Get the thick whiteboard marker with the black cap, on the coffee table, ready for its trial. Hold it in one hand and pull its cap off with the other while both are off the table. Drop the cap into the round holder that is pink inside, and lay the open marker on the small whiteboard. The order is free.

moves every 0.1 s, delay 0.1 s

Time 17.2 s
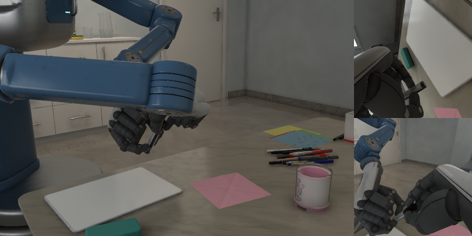C515 R488558453465575557554467577006t522556675i533585677m508583676r486559581l469559573e392512421 L484576464570559460562479576001t525450654i526419656m509436589r486439580l469441572e488496610

R501494498i497484494m500485494r500502499 L498501502t503480491i504520489
R502493497 L498502503
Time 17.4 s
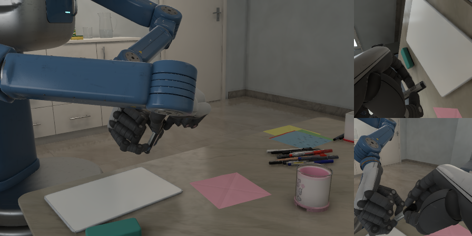C515 R488558453465575556554467577006t522556675i534585677m509583677r486560580l469559573e392512421 L484576464570559460562479576001t525450654i526419656m509436589r486439580l469441572e488496610

R503490496 L497503504
R504488494 L496506505
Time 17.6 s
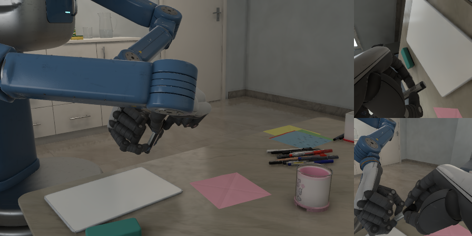C515 R489557452465575557554467577006t522556675i534585677m509582677r486561580l469559573e392511421 L484576464570560460562479576001t525450654i526419656m509436589r486439580l469441572e488497610

R503490495 L497503504
R503491495 L497503504
